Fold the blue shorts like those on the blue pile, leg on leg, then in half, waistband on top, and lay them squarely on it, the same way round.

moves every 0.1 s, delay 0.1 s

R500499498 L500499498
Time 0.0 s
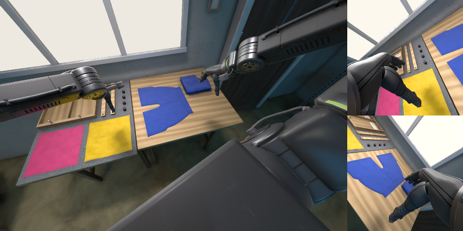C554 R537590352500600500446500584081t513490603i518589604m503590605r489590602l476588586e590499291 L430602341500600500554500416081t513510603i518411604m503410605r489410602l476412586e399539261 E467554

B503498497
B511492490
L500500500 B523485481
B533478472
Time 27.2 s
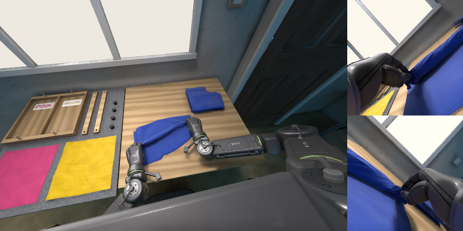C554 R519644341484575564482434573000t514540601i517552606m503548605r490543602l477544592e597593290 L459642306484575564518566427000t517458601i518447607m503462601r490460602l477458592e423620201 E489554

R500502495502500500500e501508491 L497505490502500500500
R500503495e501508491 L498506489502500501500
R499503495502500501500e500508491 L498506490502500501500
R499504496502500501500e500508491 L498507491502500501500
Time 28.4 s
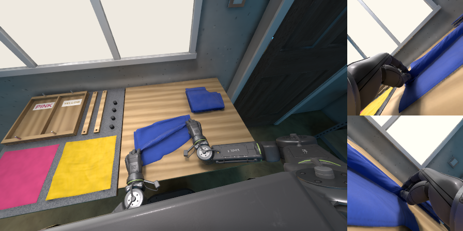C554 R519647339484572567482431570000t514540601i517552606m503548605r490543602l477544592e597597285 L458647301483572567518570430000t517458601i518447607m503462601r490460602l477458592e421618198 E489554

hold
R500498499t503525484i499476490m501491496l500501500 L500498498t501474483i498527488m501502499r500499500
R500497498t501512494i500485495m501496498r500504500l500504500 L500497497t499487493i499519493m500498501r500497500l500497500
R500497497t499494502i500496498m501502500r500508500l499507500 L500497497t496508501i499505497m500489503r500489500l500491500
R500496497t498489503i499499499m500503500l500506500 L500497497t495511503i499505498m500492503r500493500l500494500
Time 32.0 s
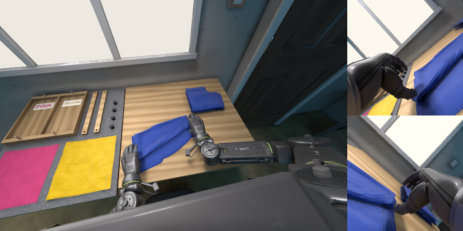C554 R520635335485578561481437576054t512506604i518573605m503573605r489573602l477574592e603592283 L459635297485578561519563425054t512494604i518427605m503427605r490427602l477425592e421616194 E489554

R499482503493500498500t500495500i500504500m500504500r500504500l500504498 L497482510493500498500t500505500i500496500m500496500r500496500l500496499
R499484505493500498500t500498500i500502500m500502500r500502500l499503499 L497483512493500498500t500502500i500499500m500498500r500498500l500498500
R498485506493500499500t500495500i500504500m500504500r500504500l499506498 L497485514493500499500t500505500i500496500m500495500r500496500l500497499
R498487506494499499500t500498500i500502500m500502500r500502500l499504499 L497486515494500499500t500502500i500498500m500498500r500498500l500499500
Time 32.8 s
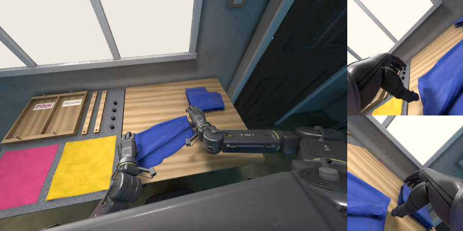C554 R519626338487586550479449583069t512498604i518580605m503580605r489581602l477580589e604588286 L457626304487586550521552417069t512502604i518420605m503420605r489419602l477419590e423621204 E489554

hold
R500498499
hold
R500499499
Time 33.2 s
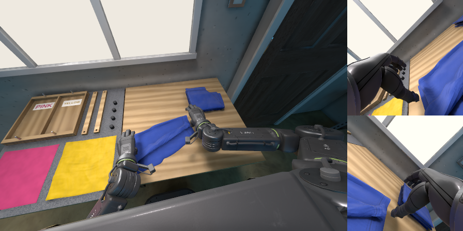C554 R519626338487587548479450584070t512498604i518581605m503581605r489581602l477581589e604587287 L457626306488587549521550416070t512502604i518420605m503420605r489419602l477419589e424622206 E489554

B499502497
B496509489
B491519478
B487529466
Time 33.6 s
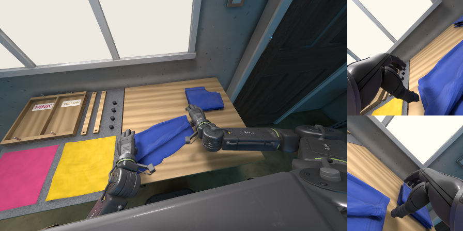C554 R518626338487587548479450584070t512498604i518581605m503581605r489581602l477581589e603587286 L457626305487587548521550416070t512502604i518420605m503420605r489419602l477419589e423622205 E489554

L497499497 B484538455
B481546446
B478553439
B477558433
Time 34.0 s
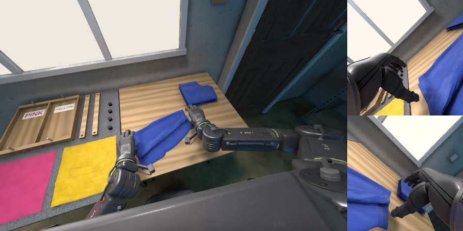C554 R518626338487587548479450584070t512498604i518581605m503581605r489581602l477581589e602587282 L456626305488586549521550416070t512502604i518420605m503420605r489419602l477419589e420622206 E489554

B476561429
B476562427
B476562427
B476560430
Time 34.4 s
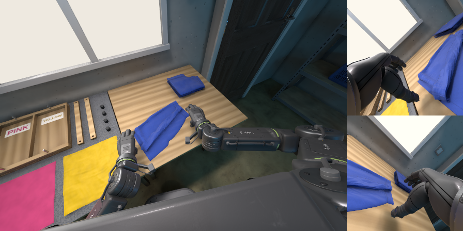C554 R519626338487587548479450584070t512498604i518581605m503581605r489581602l477581589e603587283 L457626306488586549522550416070t512502604i518420605m503420605r489419602l477419589e420622207 E489554

B477556434
B479551441
B482544449
B485535458
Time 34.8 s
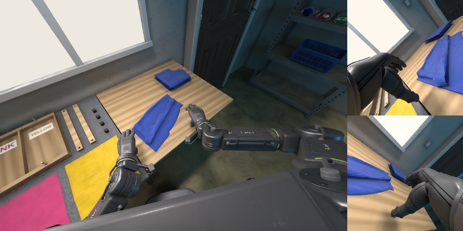C554 R519626338487587548479450584070t512498604i518581605m503581605r489581602l477581589e604587288 L457626306488586549522550416070t512502604i518420605m503420605r489419602l477419589e424622207 E489554

B489526468
B493516480
B497507492
hold
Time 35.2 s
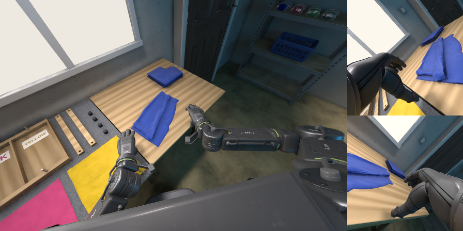C554 R519626338487587548478450584070t512498604i518581605m503581605r489581602l477581589e605587288 L457626306488586549522550416070t512502604i518420605m503420605r489419602l477419589e425622207 E489554

hold
hold
hold
hold
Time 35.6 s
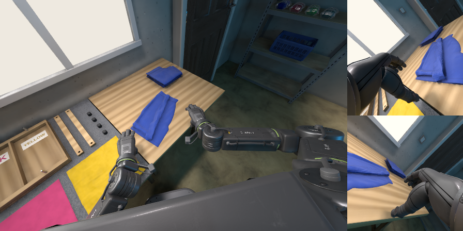C554 R519626338487587548479450584070t512498604i518581605m503581605r489581602l477581589e604587287 L457626306488587549521550416070t512502604i518420605m503420605r489419602l477419589e424622206 E489554

R493499506498498499500 L501499505498502500500
R487499514497495497500 L502499513497504500500
R481498522495493496500 L503499520495506499500
R477498526494491495500 L503500524494507499500
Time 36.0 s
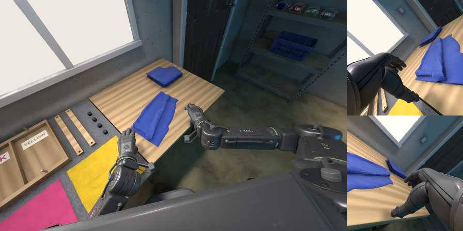C554 R516626341487588546475452584070t512498604i518581605m503581605r489581602l477581589e601587290 L457626308489587547519548415070t512502604i518420605m503420605r489419602l477419589e423623211 E489554

R475498529492490494500 L503500527493508499500
R473498530492488494500 L504500528492508499500
R472499531491487493500e476489529 L505501529491509499500
R471500532490487493500e474486531 L505501530490510499500
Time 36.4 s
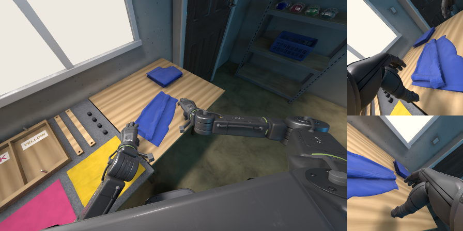C554 R510626349489592538465460585070t512498604i518581605m503581605r489581602l477581589e597586296 L459626316493591541513542410070t512502604i518420605m503420605r489419602l477419589e423624219 E489554

R471500531490486493500e472483531 L504502531490511499500
R472501531490486493500 L504503530490511499500
R473502529490485492500 L504504529490511498500
R474503527490485492500 L504505527490511498500
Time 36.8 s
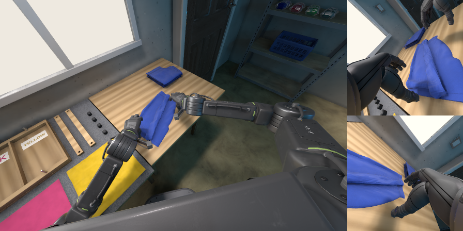C554 R499627360492597524447475581070t512498604i518581605m503581605r489581602l477581589e586580308 L461627326498595530502530405070t512502604i518420605m503420605r489419602l477419589e421623236 E489554

R476504525489486492500 L504506526490511498500
R477505523489486492500 L504507525490512499500
R479506521490486493500 L504507523490511499500
R481507518490486493500 L503508520490511499500
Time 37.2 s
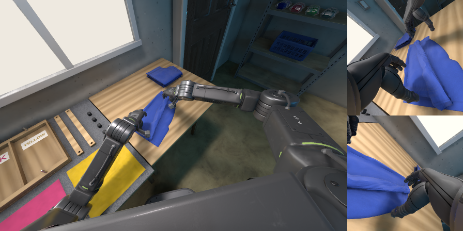C554 R493629367497599513434489574070t512498604i518581605m503581605r489581602l477581589e577576313 L462630334502598520491520402070t512502604i518420605m503420605r489419602l477419589e420621244 E489554

R483507515491487493500 L503508518491510498500
R485508513491488493500 L502509516491510498500
R487508510492488494500 L502509514492509499500e494488522
R489508508493489495500 L502509512493508499500e492487521
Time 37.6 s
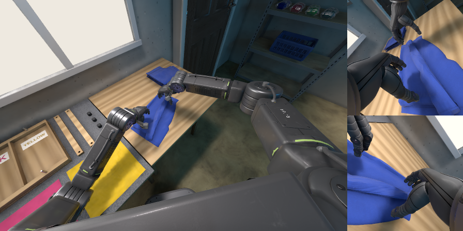C554 R487632372505600502423502564070t512498604i518581605m503581605r489581602l477581589e566573318 L463633340505600508480509402070t512502604i518420605m503420605r489419602l477419589e420618253 E489554

R491507506494490495500 L502508509494507499500e491486519
R493508504494492496500 L501508507494506499500e492488515
R495513502496494497500 L500513504e496493509
R498519500 L500519502
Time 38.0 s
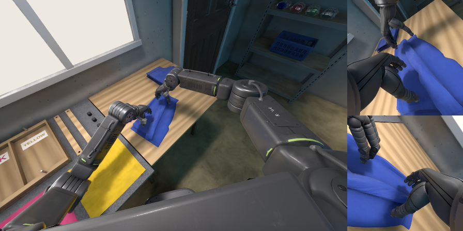C554 R484635375511599494416513553070t512498604i518581605m503581605r489581602l477581589e554573319 L464636343507600499471501404070t512502604i518420605m503420605r489419602l477419589e417613260 E489554

R500521499 L500522500
R501520498 L500521499
R500517498 L501518499
R500514498 L501514499
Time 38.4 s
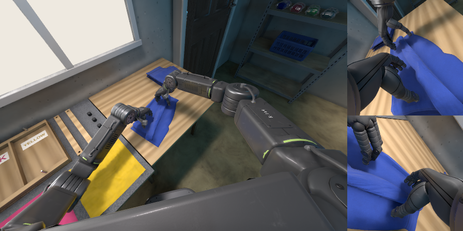C554 R484641375512599493415514552070t512498604i518581605m503581605r489581602l477581589e552577318 L464643344507600498470500405070t512502604i518420605m503420605r489419602l477419589e417614258 E489554

L500509499
R501504499
hold
hold
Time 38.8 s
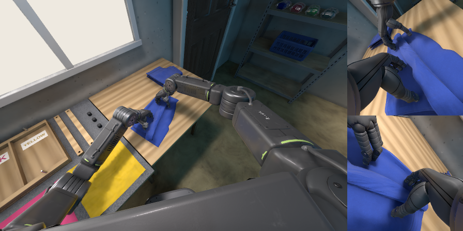C554 R484645375512599493415514552070t512498604i518581605m503581605r489581602l477581589e551578318 L464646344507600498470500405070t512502604i518420605m503420605r489419602l477419589e418614258 E489554

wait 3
L501499499
hold
hold
R502500499500501500500 L504500499500501500500
R505501498 L507501499500501501500
R508501497 L509501498
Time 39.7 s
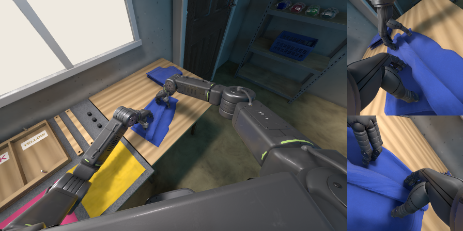C554 R484645375512599493416514552070t512498604i518581605m503581605r489581602l477581589e551578318 L465646344507600498470500405070t512502604i518420605m503420605r489419602l477419589e418615258 E489554

R511501496 L511500496
R513500494 L513499495
R515499493 L515499494
R517498493e519497499 L517499493
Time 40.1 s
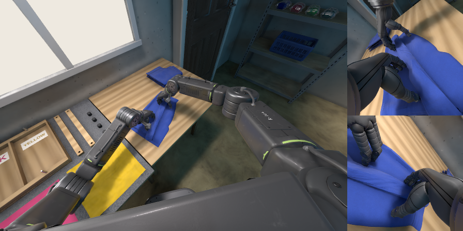C554 R487645374512599493416514552070t512498604i518581605m503581605r489581602l477581589e556578318 L468647343506600498469500405070t512502604i518420605m503420605r489419602l477419589e420615258 E489554

R518498492e520496499 L518499493
R518497493 L518498493
R518497492 L517497493
R518496493 L517495493
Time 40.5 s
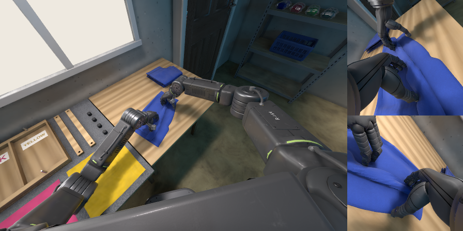C554 R492645372512599493416514552070t512498604i518581605m503581605r489581602l477581589e561577317 L473646341506600498469500405070t512502604i518420605m503420605r489419602l477419589e422616258 E489554

R516495493 L517494493
R512495495 L512495495
hold
hold
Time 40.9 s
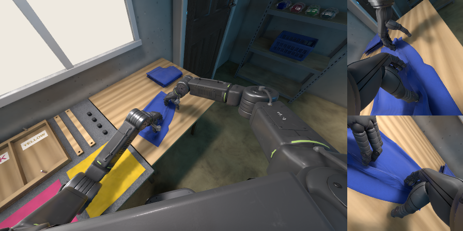C554 R498644371512599493416514552070t512498604i518581605m503581605r489581602l477581589e567576316 L479645339506600498469500405070t512502604i518420605m503420605r489419602l477419589e425617259 E489554

hold
hold
hold
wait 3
R505500496 L505500497
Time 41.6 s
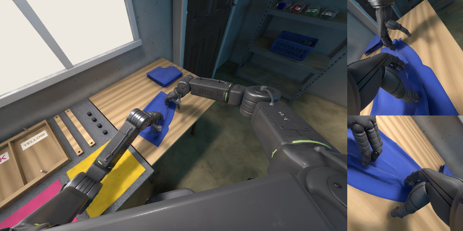C554 R498643370512599493416514552070t512498604i518581605m503581605r489581602l477581589e568576316 L479645339506600498469500405070t512502604i518420605m503420605r489419602l477419589e425617259 E489554

R511499494 L511500495
R516499493 L516499493e506501502
R517499493 L517499492e504499504
R518499493 L517499493e502498505
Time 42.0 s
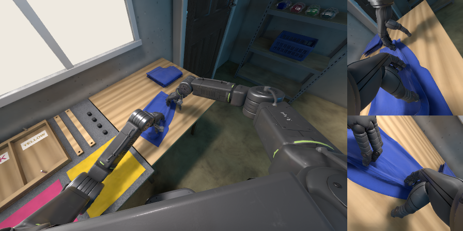C554 R501643369512599493416514552070t512498604i518581605m503581605r489581602l477581589e571576316 L482645338506600498469500405070t512502604i518420605m503420605r489419602l477419589e427618259 E489554

R516499493 L516499493e502497506
R511499494 L512499495
hold
R502499498
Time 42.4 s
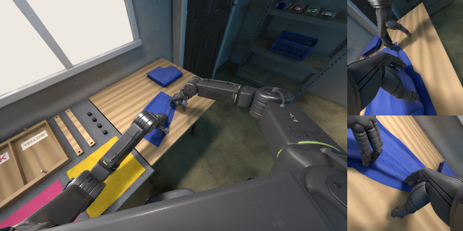C554 R506643368512599493416514552070t512498604i518581605m503581605r489581602l477581589e576575314 L487645336506600498469500405070t512502604i518420605m503420605r489419602l477419589e427617260 E489554

hold
hold
hold
R505500497 L505501497e500499502
R510501495 L510502495e501499504
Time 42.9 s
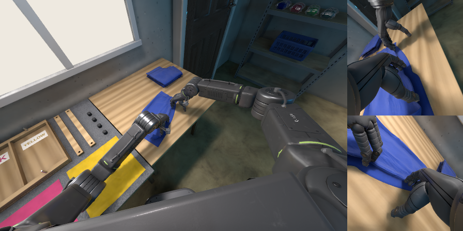C554 R506643367512599493416514552070t512498604i518581605m503581605r489581602l477581589e576575314 L487645336506600498469500405070t512502604i518420605m503420605r489419602l477419589e428617260 E489554

R515502493 L515502493e502498505
R517501493 L517501493e503498506
R516499493 L516499493e503497507
R515496493 L515496494e502496509
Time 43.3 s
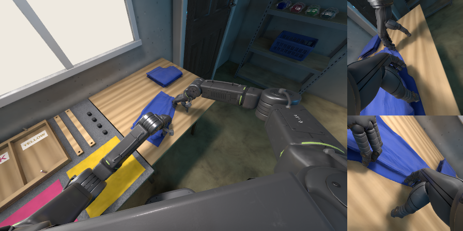C554 R510644366512599493416514552070t512498604i518581605m503581605r489581602l477581589e580575312 L491645335506600498469500405070t512502604i518420605m503420605r489419602l477419589e428616262 E489554

R513491494 L511491495e498492512
R511486495 L507486497e493488515
R508481496 L497483501e486484517
R506478497 L487481507e482484515
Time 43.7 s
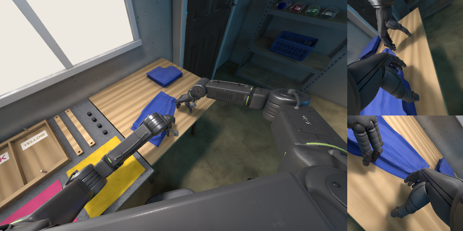C554 R515642364512599493416514552070t512498604i518581605m503581605r489581602l477581589e585574311 L496643333506600498469500405070t512502604i518420605m503420605r489419602l477419589e428614265 E489554

R505478497 L476483512e480485511
R503479497 L468487517
R502481498 L463495517
R501484498 L462501515
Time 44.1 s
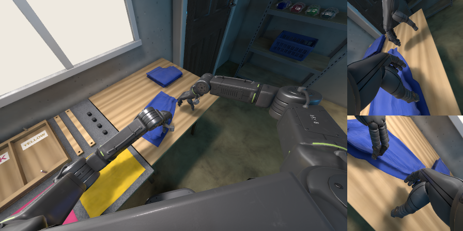C554 R517635364512599493416514552070t512498604i518581605m503581605r489581602l477581589e588571310 L490638337506600498469500405070t512502604i518420605m503420605r489419602l477419589e422610269 E489554

R501488499 L465509511
R500491498 L471516507
R500493499 L480520503
L488520501
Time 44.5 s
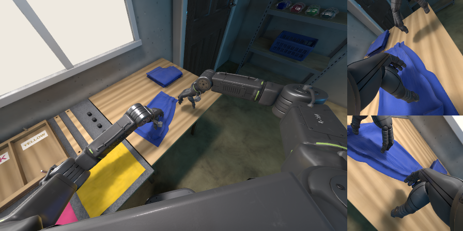C554 R518631363512599493416514552070t512498604i518581605m503581605r489581602l477581589e589569310 L479640341506600498469500405070t512502604i518420605m503420605r489419602l477419589e416608267 E489554

L494514499
hold
hold
hold
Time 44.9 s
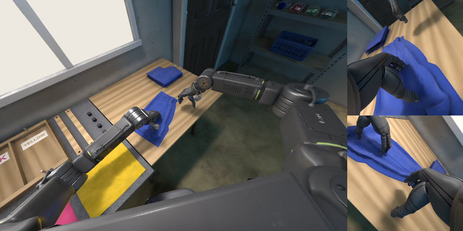C554 R518630363512599493416514552070t512498604i518581605m503581605r489581602l477581589e589569310 L476646342506600498469500405070t512502604i518420605m503420605r489419602l477419589e414609265 E489554

L500500499
hold
L500500496
L500500491
L501500486
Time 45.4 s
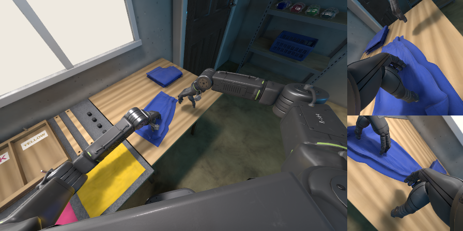C554 R518630363512599493416514552070t512498604i518581605m503581605r489581602l477581589e589569309 L476646341506600498469500405070t512502604i518420605m503420605r489419602l477419589e414609264 E489554

L501500483
L502500482
L503499481
L503499480
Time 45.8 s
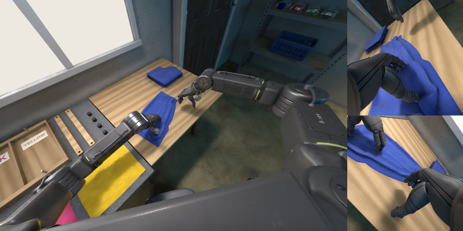C554 R518630363512599493416514552070t512498604i518581605m503581605r489581602l477581589e589569310 L476646335506600498469500405070t512502604i518420605m503420605r489419602l477419589e413610261 E489554

L503498480
L504498480
L505498480
L506498480
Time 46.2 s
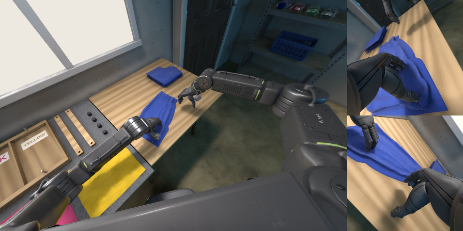C554 R518630363512599493416514552070t512498604i518581605m503581605r489581602l477581589e589569310 L478646329506600498469500405070t512502604i518420605m503420605r489419602l477419589e412612258 E489554

L506499481
L506499481
L506500481
L506500481e497502494
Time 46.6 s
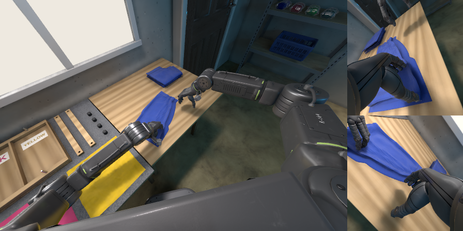C554 R518630364512599493416514552070t512498604i518581605m503581605r489581602l477581589e589569310 L479646324506600498469500405070t512502604i518420605m503420605r489419602l477419589e412613255 E489554

L507499481
L507497483
L507495484
L506491485
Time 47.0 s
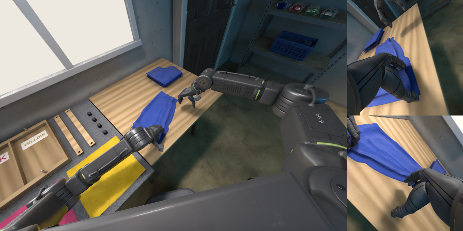C554 R518630364512599493416514552070t512498604i518581605m503581605r489581602l477581589e589568310 L482645318506600498469500405070t512502604i518420605m503420605r489419602l477419589e411614253 E489554

L505487488
L503483491
L502480495e498495508
L501482497e496493510
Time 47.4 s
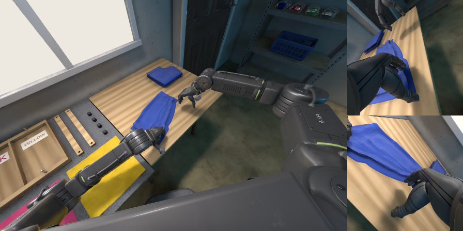C554 R518630364512599493416514552070t512498604i518581605m503581605r489581602l477581589e589568310 L483640315506600498470500405070t512502604i518420605m503420605r489419602l477419589e411614253 E489554

L500488499
hold
hold
hold
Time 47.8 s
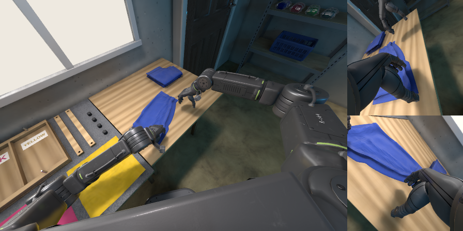C554 R518630364512599493416514552070t512498604i518581605m503581605r489581602l477581589e589569310 L483637315506600498469500405070t512502604i518420605m503420605r489419602l477419589e410612255 E489554

hold
R498499497500503501500 L496497505500501499500t500499500e493492508
R496498496501506501500t500501500i500499500m500499500r500499500 L492495512500503499500i500501500m500501500r500501500e487485514
R494498495501509501500 L488493520500504499500e485481517
R492498495501511501500 L486493524500505499500t500498500r500502500l500501500
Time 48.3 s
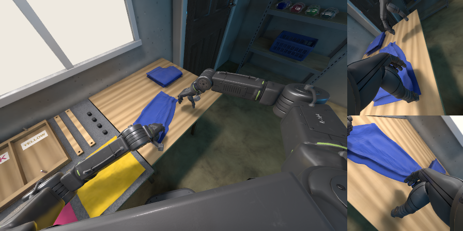C554 R517630363511599493419513557069t512498604i518580605m503580605r489581602l477581589e589569310 L482636318507600498467500406069t512501604i518420605m503420605r489419602l477419589e407609258 E489554

R491498495501513502500l500498501 L485492528500505499500t500499500i500501500
R491498494501514502500t500501500i500499500r500499500l500499501 L484492530500506499500t500498500l500501501
R490498493502515502500m500499500l500498501 L483492532500507498500t500499500i500501500m500501500l500502501
R490499493502516502500l500499500 L482493534500507498500t500499500i500502500m500502500r500502500l500501501
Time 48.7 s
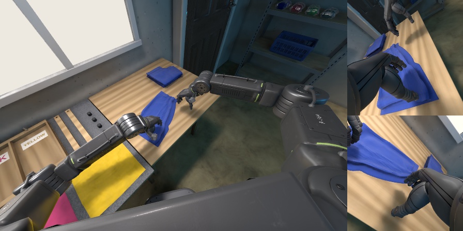C554 R514630362508599492426511567068t512499604i518579605m503580605r489580602l477580590e590569309 L477634326507600497462500408067t512500604i518421605m503421605r489421602l477420590e405605262 E489554

R489499493502517503500e497503501 L482494535500507498500
R489500492502517503500t500501500i500499500r500499500e495503502 L482496536501507498500t500499500i500502500m500502500l500501500
R488500492502518503500m500499500l500499501 L482497536501507498500
R487500492502518503500r500498500l500500501 L483498536501507498500t500498500i500501500m500502500r500501500l500501500
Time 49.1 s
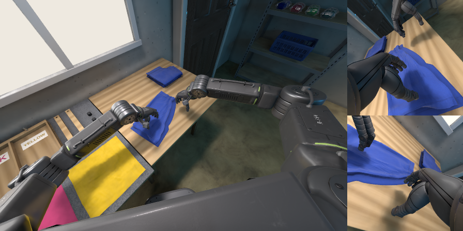C554 R510630359504600493442507581066t513500605i518578605m503579605r489579602l477579590e589570309 L471633339509599496453501412063t513499604i518423605m503423605r490422602l477422590e404599267 E489554

R487500491502519503500t500501500i500499500m500499500r500499500 L483499535500508499500i500501500
R487500491502520503500r500499500 L484501534500508499500t500498500i500502500m500502500r500502500l500501501
R487502491502520502500t500505500i500497500m500498500 L484502533501507499500
R486502491502519502500t500501500i500499500m500499500 L487503530501507498500i500501500
